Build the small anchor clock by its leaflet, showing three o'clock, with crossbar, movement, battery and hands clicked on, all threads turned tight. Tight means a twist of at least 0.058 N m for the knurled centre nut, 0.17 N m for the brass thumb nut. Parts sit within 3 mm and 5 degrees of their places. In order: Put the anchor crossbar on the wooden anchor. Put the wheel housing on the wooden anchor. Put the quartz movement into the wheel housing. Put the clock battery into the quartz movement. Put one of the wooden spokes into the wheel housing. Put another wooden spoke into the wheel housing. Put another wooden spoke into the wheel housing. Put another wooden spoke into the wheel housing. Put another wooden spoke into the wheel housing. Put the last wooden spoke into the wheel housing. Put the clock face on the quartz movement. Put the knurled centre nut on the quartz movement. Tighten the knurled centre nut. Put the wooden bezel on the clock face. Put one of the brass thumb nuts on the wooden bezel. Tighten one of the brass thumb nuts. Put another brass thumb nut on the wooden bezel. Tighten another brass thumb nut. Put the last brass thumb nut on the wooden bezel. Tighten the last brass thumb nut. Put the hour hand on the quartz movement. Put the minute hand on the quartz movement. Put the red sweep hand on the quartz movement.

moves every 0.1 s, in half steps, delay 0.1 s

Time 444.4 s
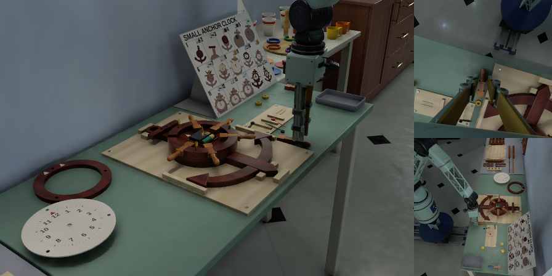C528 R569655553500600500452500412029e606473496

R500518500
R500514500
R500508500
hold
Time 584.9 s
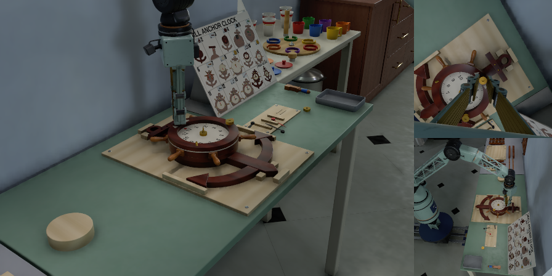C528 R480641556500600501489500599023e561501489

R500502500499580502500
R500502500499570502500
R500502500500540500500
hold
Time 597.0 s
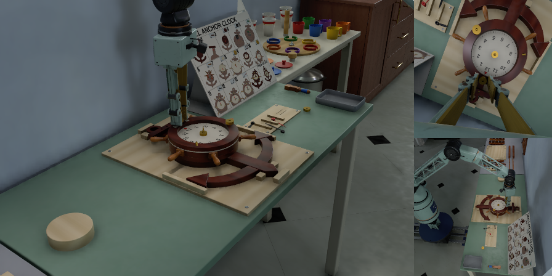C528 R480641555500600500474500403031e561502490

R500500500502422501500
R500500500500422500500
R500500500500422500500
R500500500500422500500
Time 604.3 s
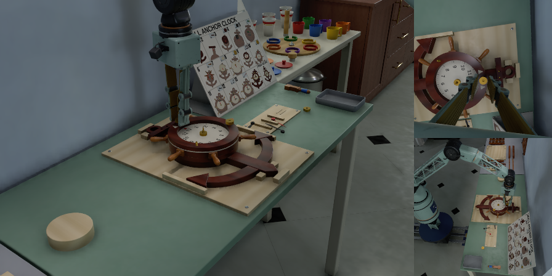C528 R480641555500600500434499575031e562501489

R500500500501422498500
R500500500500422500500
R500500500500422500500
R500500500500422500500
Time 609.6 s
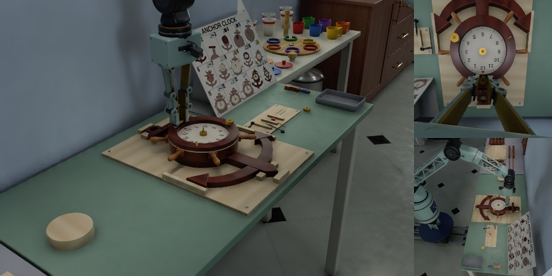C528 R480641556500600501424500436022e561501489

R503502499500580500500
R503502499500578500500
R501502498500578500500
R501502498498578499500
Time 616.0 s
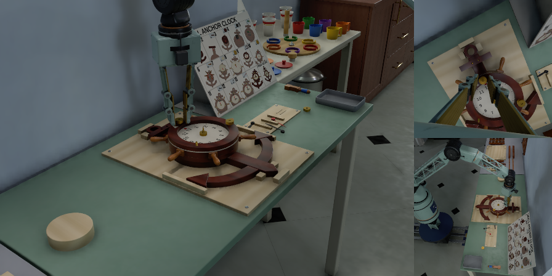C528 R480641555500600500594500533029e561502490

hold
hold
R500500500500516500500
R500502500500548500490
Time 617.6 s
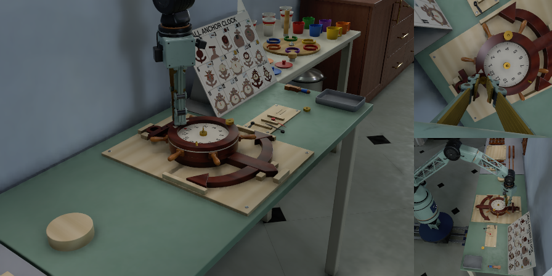C528 R480641555499600500519500402022e561501490

R503502499500580500500
R503502499498580499500
R503502499498580499500
R503502499498580499500
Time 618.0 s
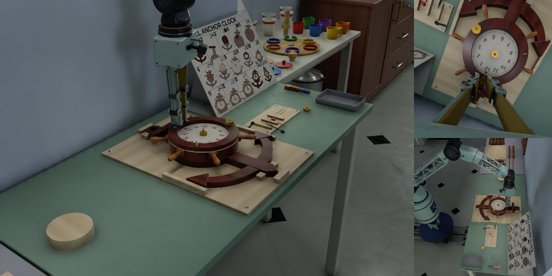C528 R480641556499600501459500409022e562501489

R503502499498580499500
R503502499498582499500
R503502499498582499500
R503502499500580500500
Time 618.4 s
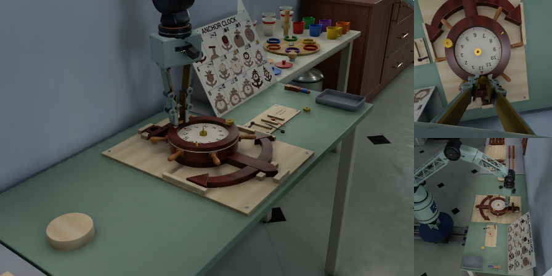C528 R480641556500600500414500450022e561502490

R503502499500580500500
R501502498498582499500
R501502498498582499500
R503502499500582500500
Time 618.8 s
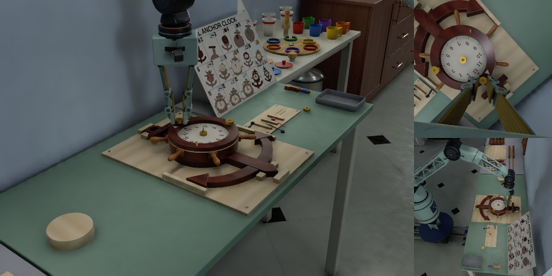C528 R480641556500600500400500509022e561502490

R503502499500582500500
R501502498500584500500
R503502499498584499500
R503500499500584500500
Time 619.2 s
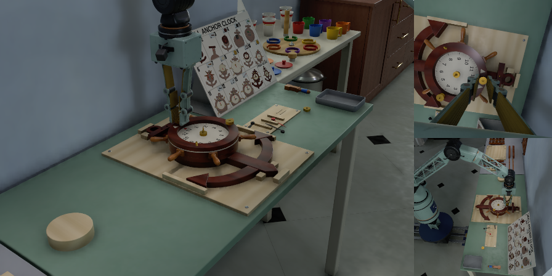C528 R480641555500600500423500564024e561502489

R503500499500582500500
R501500498500580500500
R501500498498574499490
R501500498498548499490
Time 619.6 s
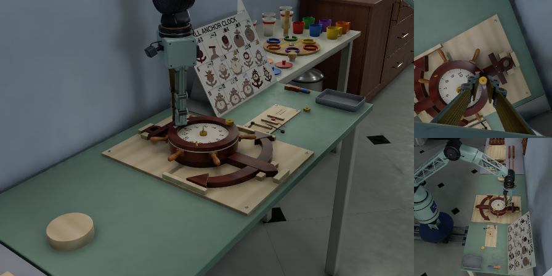C528 R480641556500600501476499597023e561501489

R500500500500518500490
hold
hold
hold
hold
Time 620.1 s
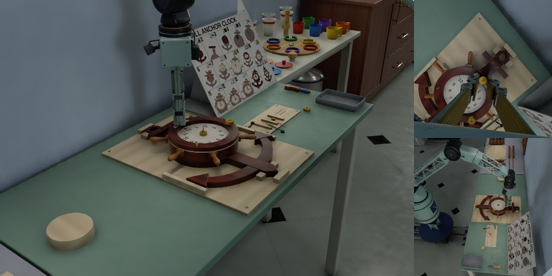C528 R480642556500600500496500600023e561502490

R498500499500500500510
R498500499500500500509
hold
hold
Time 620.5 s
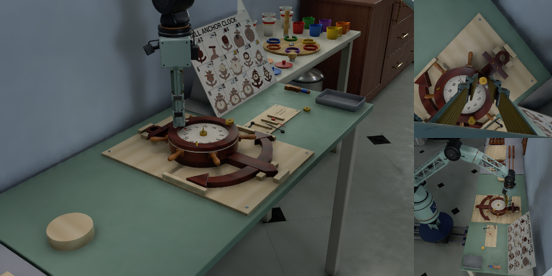C528 R480642555500600500496500600033e561502490

hold
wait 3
R500488500
R504472501
R516456508500496500500
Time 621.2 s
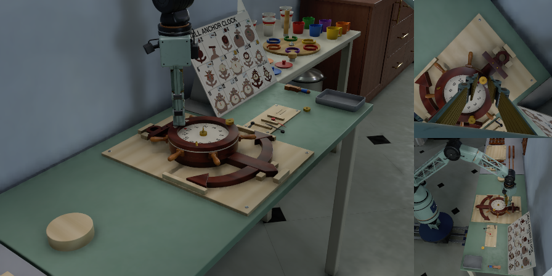C528 R480640555500600500496500600033e561501489

R533454519500490500503
R564466535500472500500
R589486548498454499500
R592500552498440499500
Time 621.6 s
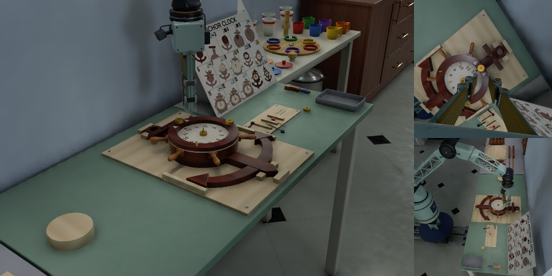C528 R490632561500600501481499598036e568495490

R581508546498434499500
R574512543501430498500
R573512540501430498500
R571512539501430498500
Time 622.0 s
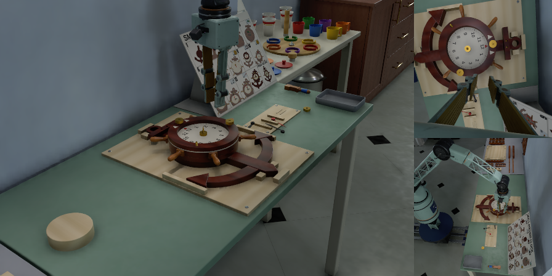C528 R508634571499600500435499576036e578491496

R573512540501430498500
R573512540501430498500
R573510540501430498500
R573510540503430499500
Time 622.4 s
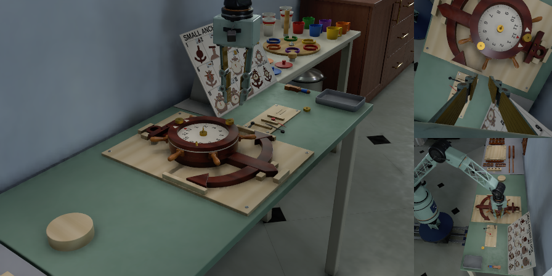C528 R524636579499600499405499532036e587489501

R573510540503430499500
R573512540501430496500
R570512541501430496500
R573512540501430498500
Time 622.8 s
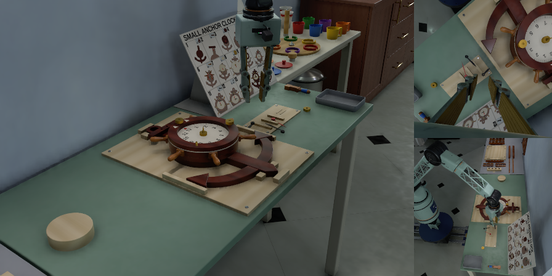C528 R540639588499600500402499479036e595488507

R574510541501432498500
R571512539501432498500
R571512539501430498500
R574512541503430499500
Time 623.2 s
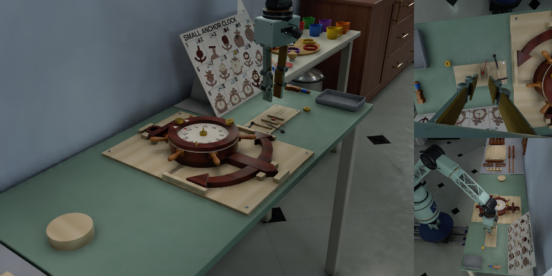C528 R555641597499600499427499432036e603489513

R576512542503430499500
R579514545501432498500
R581518546501442498500
R583522546503456499500
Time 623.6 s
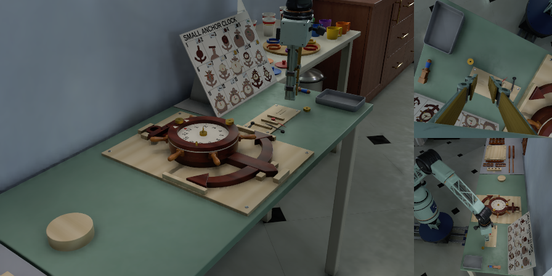C528 R572644607499600499471499404036e612491519

R569524539503474499500
R550530527501488498500
R525530514
R509524505
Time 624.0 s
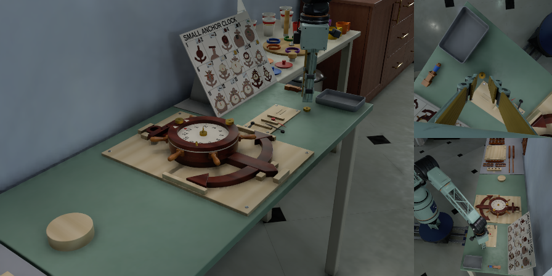C528 R586650614499600499488499401036e620494525

R498512499
R498504499503500499500
hold
hold
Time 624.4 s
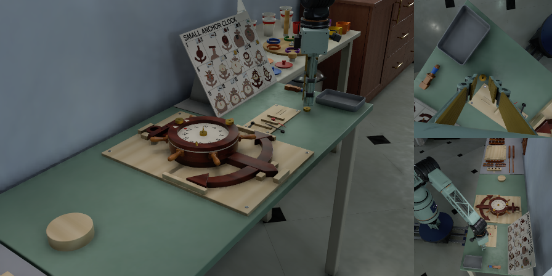C528 R586653614500600500488500401036e619496527

R500512500
R500522500
R500528500
R498524499
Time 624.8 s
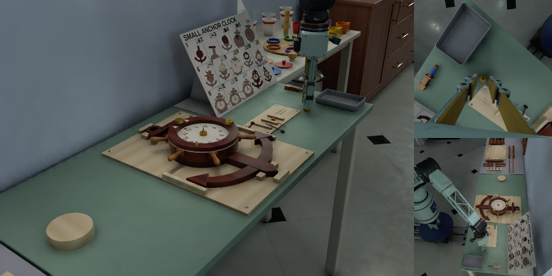C528 R586656614500600500488500401036e619497527

R498522499
R500518500
hold
R500502500
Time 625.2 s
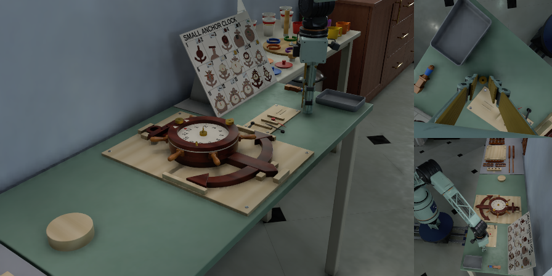C528 R586660614500600500488500401036e618500529

R500500500500500500464
hold
hold
hold
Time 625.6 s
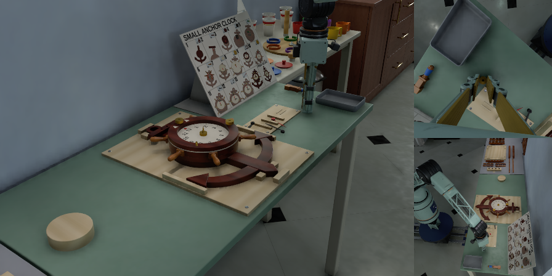C528 R586660614500600500488500401023e618500529

hold
hold
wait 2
R500486500
R497470497
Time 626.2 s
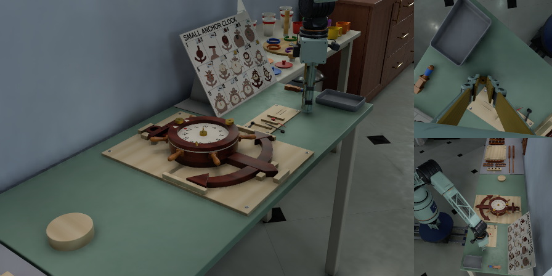C528 R586660614500600500488500401022e618500529

R487450484500496500500
R469440469500490500500
R444440445501474498500
R422452424499458497500
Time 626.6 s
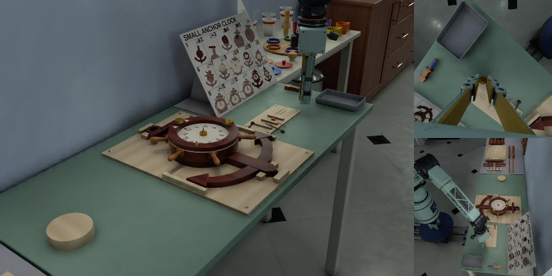C528 R581649609499600501494501400022e618493524

R412468411499440497500
R409474408496426499500
R409476408496420500500
R409478408496418500500
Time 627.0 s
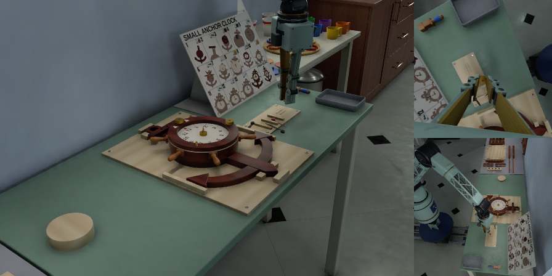C528 R562642590501600502542502409022e608484510

R409478406496418500500
R407478407496418500500
R409478408496418500500
R409480408496418500500
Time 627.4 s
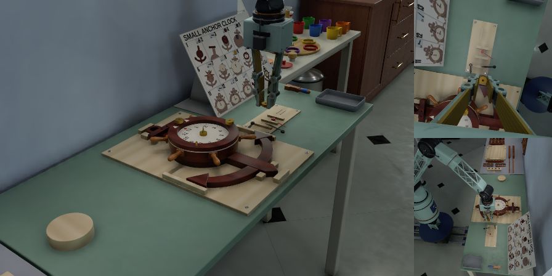C528 R542636570501600502587500451022e598478497

R409478408495418502500
R407476407495416502500
R407478407497416501500
R407480407497418501500
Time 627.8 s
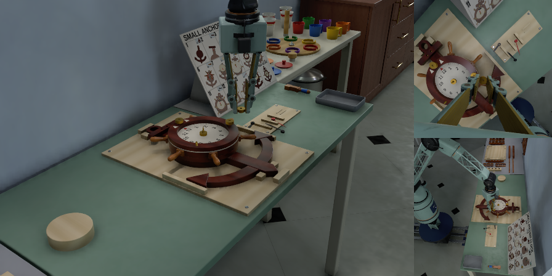C528 R522631550501600501599499512022e589475484

R409480408497424501500
R410482410495434502500
R416494417495450502500
R428512430497468501500
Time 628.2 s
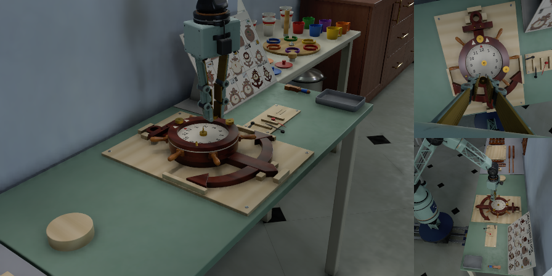C528 R503627530501600501579498561022e579474472

R451534454497484503500
R475546476497494503500
R490542492
R498526499
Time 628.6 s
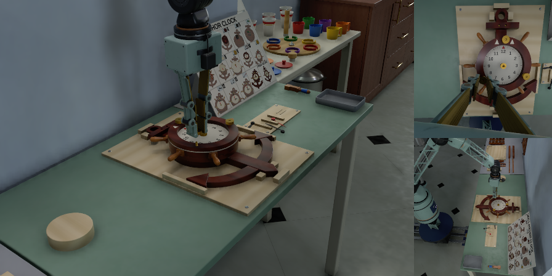C528 R493635521501600500571499570022e571478468

R501512503
hold
hold
R500500500
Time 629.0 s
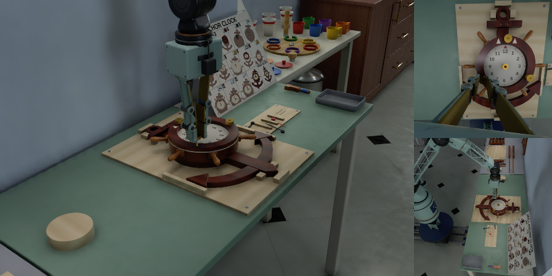C528 R493637521500600500572500570022e570479470

hold
R500502500
R499504497
R499510497
R500514500502500501500
R500516500
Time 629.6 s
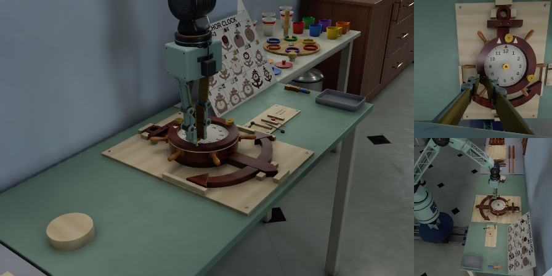C528 R493638521500600500572500570022e570480470

R500514500
hold
hold
R500504500500534500500
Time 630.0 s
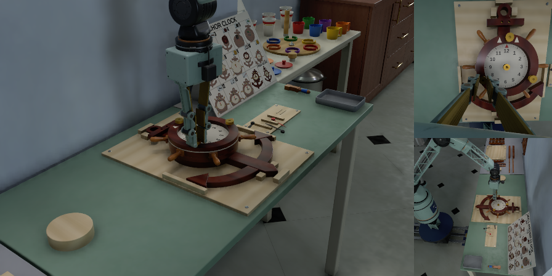C528 R493640521500600500572500570022e569481470

R500504500500568500500
R500504500500582500500
R500504500500582500500
R500504500500582500500
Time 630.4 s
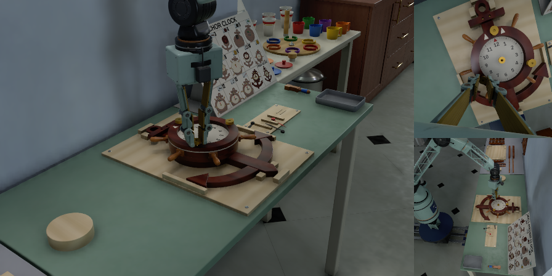C528 R493641521500600500593500536022e569481470

R500504500500580500500
R502504501500580500500
R502504501500582500500
R502504501500582500500
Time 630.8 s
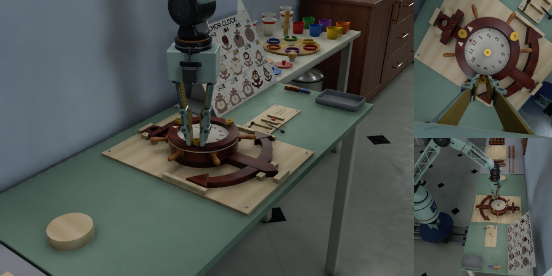C528 R493641521500600500597500475022e569481470

R502504501500582500500
R502504501500582500500
R502502501500582500500
R504502501500582500500
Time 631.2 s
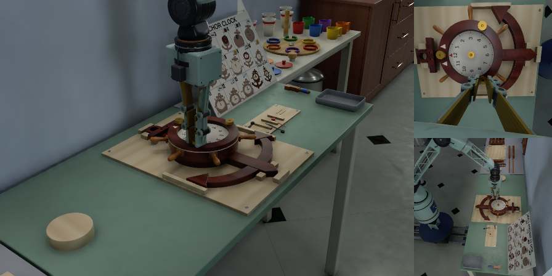C528 R493641521500600500564500423022e569481470

R504502501500582500500
R504502500500582500500
R504502500500582500500
R504502500500582500500
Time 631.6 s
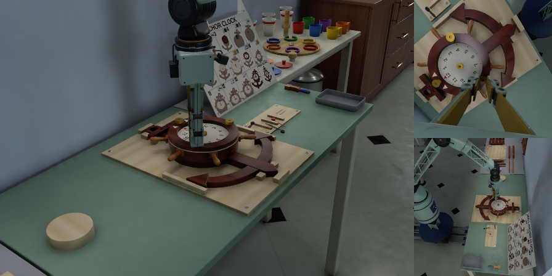C528 R493641521500600500508500400022e569481470

R504502500500582500500
R504502500501580498500
R504502500499580497500
R504502500498582499500
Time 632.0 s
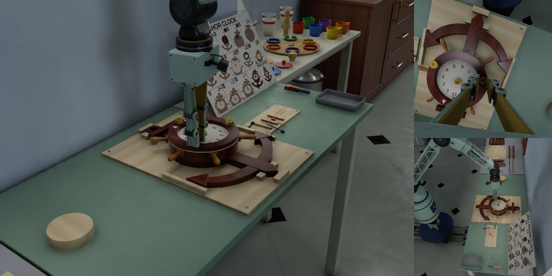C528 R493641521499600501449500414022e569480470

R505502498500582500500
R503502497500582500500
R503502497498582499500
R503502497498582499500
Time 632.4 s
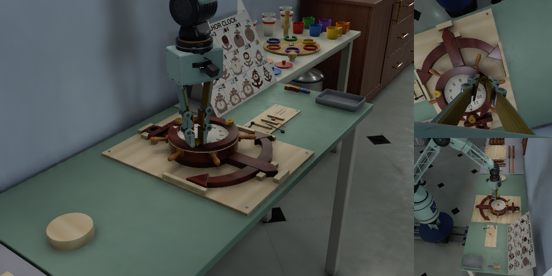C528 R493641521499600501408500460022e569480470

R503502497498582499500
R503502497498582499500
R503502497498580499500
R503502497498582499500
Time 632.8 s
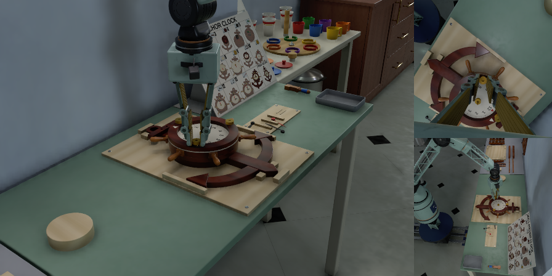C528 R493641521500600501402500521022e569481470

R501502496498582499500
R501502496499582502500
R501502496499582502500
R501502498498580499500
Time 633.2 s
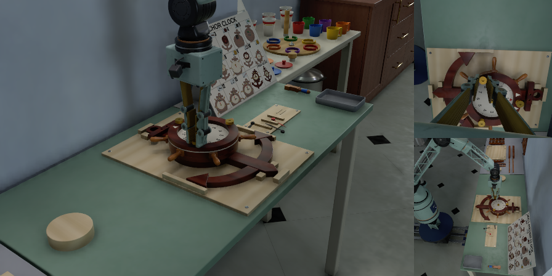C528 R493641521500600501433499574022e569480470

R501502498498580499500
R501502498500582500500
R501502498499582502500
R501502498499582502500
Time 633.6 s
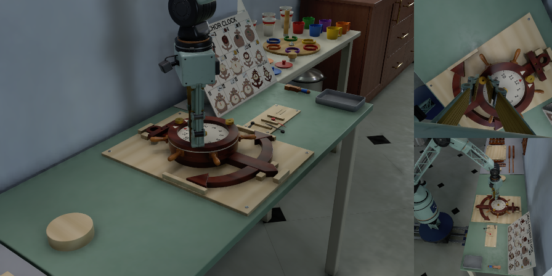C528 R493641521500600501487499599022e569481470

R501502498500572500500
R501502498500540500500
hold
hold
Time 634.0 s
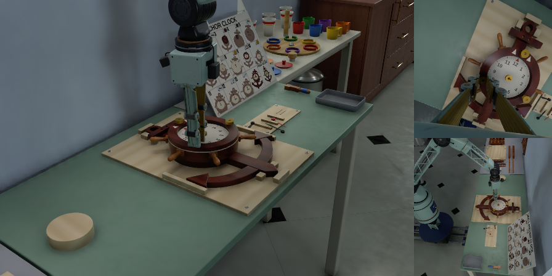C528 R493641521500600501535499594022e569481470

R500500500500500500500
hold
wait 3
R500500500500500500510
R500500500500500500509
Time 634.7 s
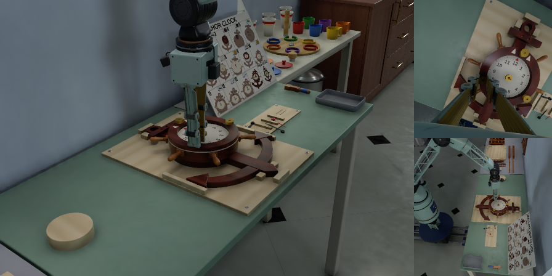C528 R493641521499600501536499593022e569480470

hold
hold
R500500500498482499500
R500500500498454499500
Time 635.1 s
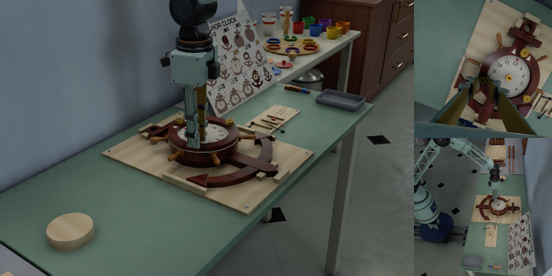C528 R493641521500600501536499593031e569480470

R502500501500434500500
R502500501500426500500
R500500500500422500500
R500500500500422500500
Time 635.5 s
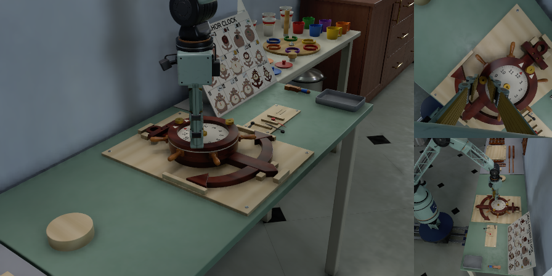C528 R493641521500600500492500600031e569481470

R501500498500422500500
R500500500500422500500
R500500500501422498500
R500500500500420500500
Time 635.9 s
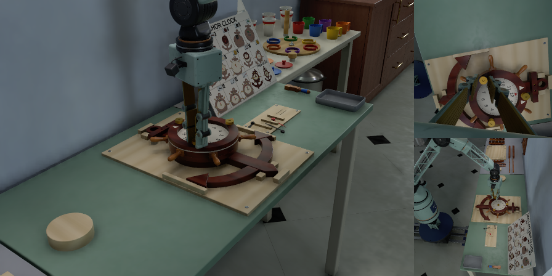C528 R493641521500600500437500577031e569481470

R500500500500422500500
R502500501500422500500
R500500500500422500500
R500500500500422500500
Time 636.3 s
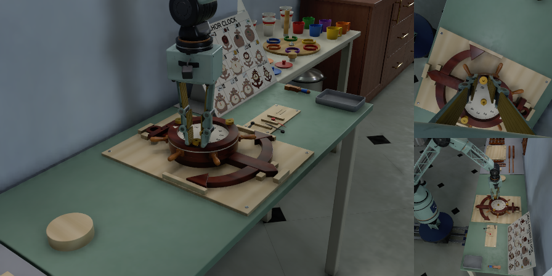C528 R493641521500600500404500528031e569481470

R498500499500422500500
R500500500500422500500
R500500500500422500500
R500500500500422500500
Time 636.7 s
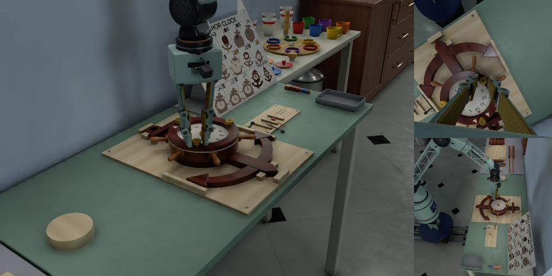C528 R493641521500600500405500468031e569481470

R500500500500422500500
R500500500500422500500
R500500500500422500500
R500500500500420500500
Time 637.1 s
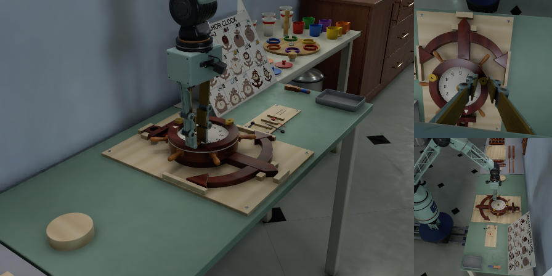C528 R493641521500600500440500420031e569481470

R500500500500422500500
R500500500500422500500
R500500500500422500500
R500500500502422501500
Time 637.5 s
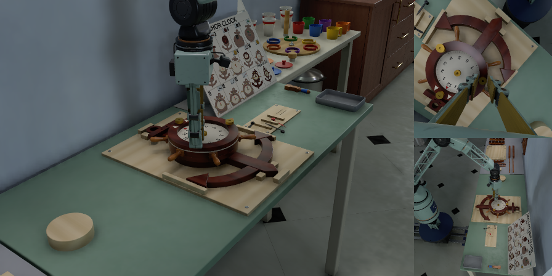C528 R493641521500600500496500400031e569481470

R500500500502422501500
R500500500500422500500
R500500500500422500500
R500500500500422500500
